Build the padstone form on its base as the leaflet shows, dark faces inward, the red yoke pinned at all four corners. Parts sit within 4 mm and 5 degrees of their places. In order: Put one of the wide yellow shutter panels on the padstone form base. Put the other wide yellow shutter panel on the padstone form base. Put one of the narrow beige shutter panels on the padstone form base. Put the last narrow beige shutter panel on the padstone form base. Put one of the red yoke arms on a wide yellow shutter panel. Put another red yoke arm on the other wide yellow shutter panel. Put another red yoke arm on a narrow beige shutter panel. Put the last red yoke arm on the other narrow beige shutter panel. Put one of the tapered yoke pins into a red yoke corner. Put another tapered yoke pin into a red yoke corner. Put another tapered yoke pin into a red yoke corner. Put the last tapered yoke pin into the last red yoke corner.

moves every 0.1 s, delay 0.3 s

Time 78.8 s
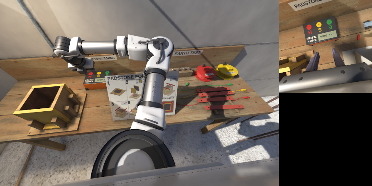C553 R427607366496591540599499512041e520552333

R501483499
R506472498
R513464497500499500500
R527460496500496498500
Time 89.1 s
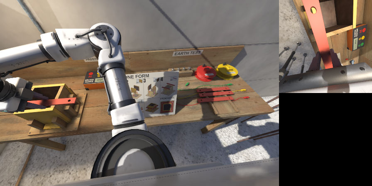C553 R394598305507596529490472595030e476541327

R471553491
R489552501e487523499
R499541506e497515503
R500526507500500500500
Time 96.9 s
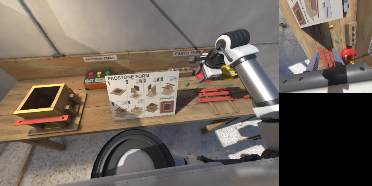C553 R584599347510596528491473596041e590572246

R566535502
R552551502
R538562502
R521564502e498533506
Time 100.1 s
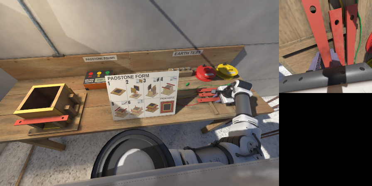C553 R642660353511595528490473596030e586598261

R500478500
R500470500
R500470500
R500478500
R500488500
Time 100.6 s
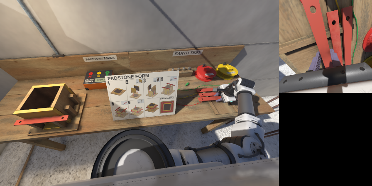C553 R642654353511595528490473596030e587597260

hold
hold
hold
B503503500
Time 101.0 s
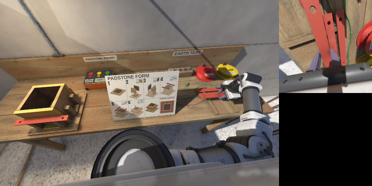C553 R642647353511595528490473596030e588592260

B514510500
B527519500
B538526500
R498500502499500499500 B540528500
B535524500
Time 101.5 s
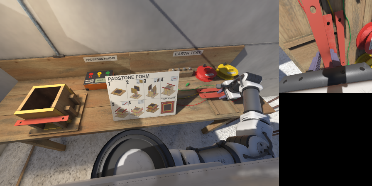C553 R642647354511595528491473596030e587592261

B522516500
hold
hold
hold
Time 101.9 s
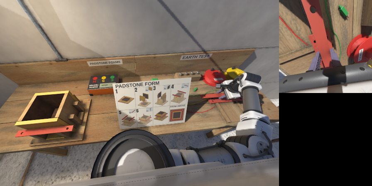C554 R643647353512595527490474596030e588592259

hold
R499499501
hold
hold
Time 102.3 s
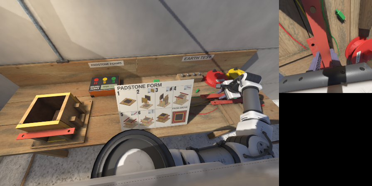C553 R642647353512595528490473596030e588592260

hold
hold
R500489500
R499477500
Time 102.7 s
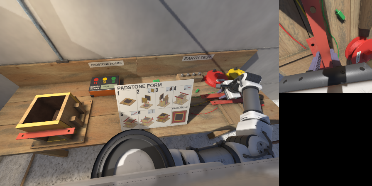C553 R642647353512595528490474596030e588592260

R497460500
R493448500
R483437500500502500500
R471434500500506500500
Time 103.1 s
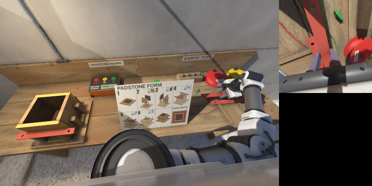C553 R642643353512595527490474596030e588590260

R457438499500514500500
R446448498500522501500e501478488
R438458498500526501500e500480492
R433466498500526501500e499480497
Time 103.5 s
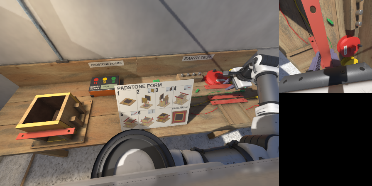C553 R636619353513595527494473596030e590579257

R430469498500525500500e498479503
R429470498500524500500e496474510
R429470498500524501500e492459514
R428470498500525501500e487445513
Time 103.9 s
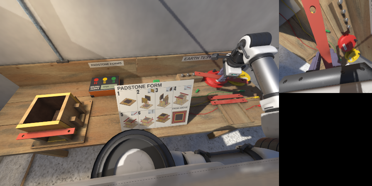C553 R612601352522595521527473593030e590570253

R427471497500525500500e483446519
R426473497500525500500e482458527
R426478497500525501500e482471534
R425481497500525501500e481479540
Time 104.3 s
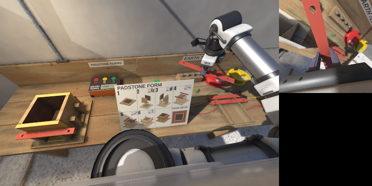C553 R583589351528595513557473577030e587553257

R423484497500526501500e479486546
R422487497500526500500e474484547
R422492498500526500500
R422495497500526500500e466483545
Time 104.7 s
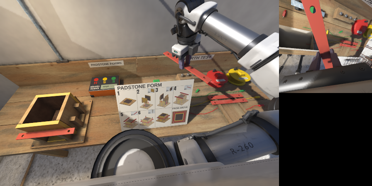C553 R553580350531595503581472552030e579540270

R421500497500526501500e463488546
R421504497500526501500
R422508497500526501500e457493542
R422511497500526500500e457502543
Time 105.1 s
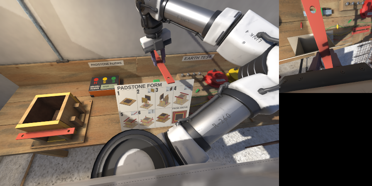C553 R522576348530595492594472519030e567532289

R422515498500525500500e457514546
R423518498500525501500e454513541
R423520498500525501500e452511535
R423520498500525501500e451518534
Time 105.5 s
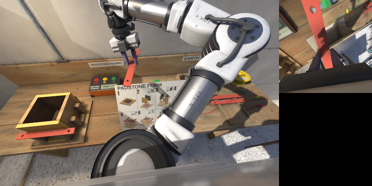C553 R486580347525595481594472479030e546531311

R423520498500525500500e449519531
R423521498500525500500e446515524
R422520498500525501500
R422520499500525501500
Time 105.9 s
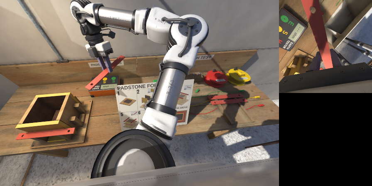C553 R459587346518595475583472452030e531536322

R423520499501525501500
R423521499501524501500
R423521499500523501500
R423523499500522501500
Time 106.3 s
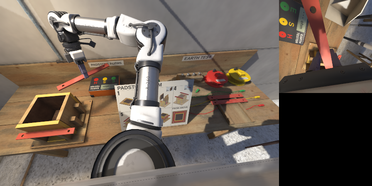C553 R428595345508595471561472426030e508541330

R426528500500523501500
R433534500500524501500
R455542500500518501500
R478546499
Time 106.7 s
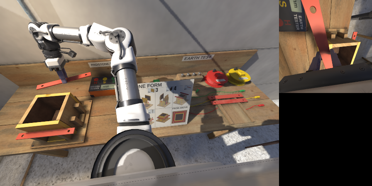C553 R397604344498595470534473410030e484546331

R495539498
R500526495500501500500
R500512497
R500503499
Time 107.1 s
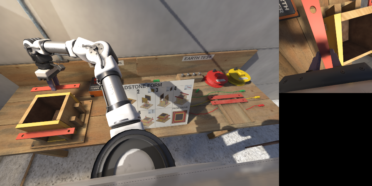C553 R378620344491595472512473404030e469556330

hold
hold
hold
R501504497
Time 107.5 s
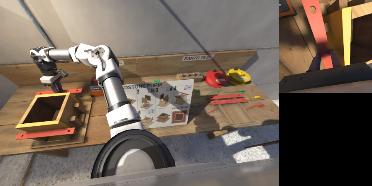C553 R378628342491596472511473404030e469559331

R501509495
R502513494
R502512495
R502510496
R501506498
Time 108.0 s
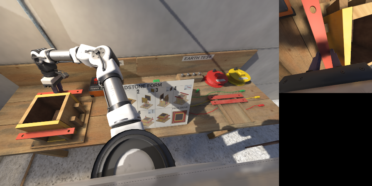C553 R378630341491596472511473404030e469560331

R500503500
R500500500
hold
hold
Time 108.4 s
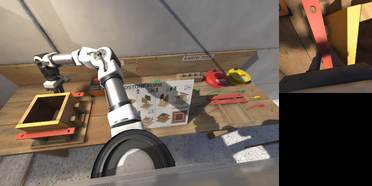C553 R378634340491595472511473404030e470561332

hold
hold
R500500500500500500510
R500500500500500500505
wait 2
R500497499
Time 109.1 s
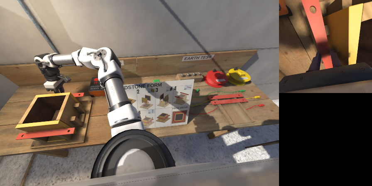C553 R378635340491595472511473404030e470562332

R500495499
R500492499
R500490500
R500490506
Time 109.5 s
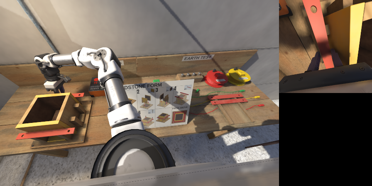C553 R378635340490596472511473404035e470562332

R499493515
R498497524500500500500
R496501529
R497506524
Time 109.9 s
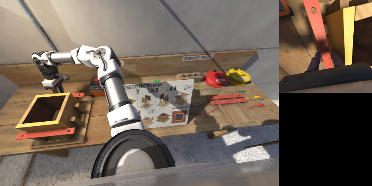C553 R378631341490596472511473404035e470560332

R499512512
R500514501
R500512497
R501509495
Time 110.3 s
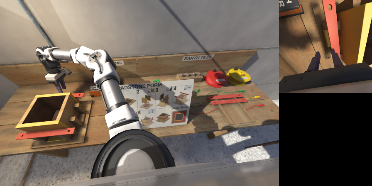C553 R377631351491595472511473404035e465564330

R501504494
R501501493
R501500492
hold
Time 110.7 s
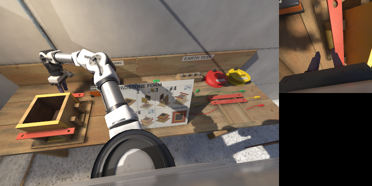C553 R377636350490596472511473404035e465566330

R500500497
hold
hold
hold
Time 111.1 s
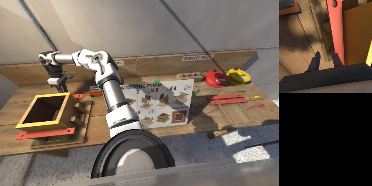C553 R377636348490596472511473404035e466565331

R500493504
R499485507
R499473509
R499465507
R499460505
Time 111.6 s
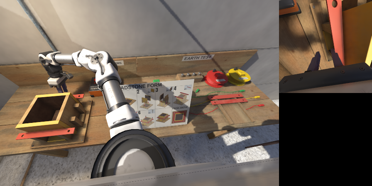C553 R377636348490596472511473404035e466565331

R500463502
R500471501
R500481500
R500491500
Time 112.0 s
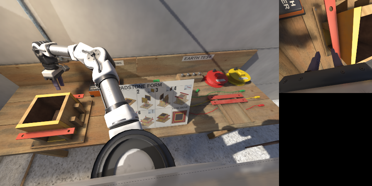C553 R377622351490596472511473404035e465559329

R500497500
hold
hold
B499498500
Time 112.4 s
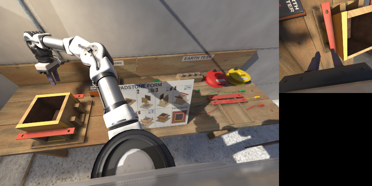C553 R377614351490596472511473404035e464555328

B498492500
B497483500
B496474500
B495467500
B494463500
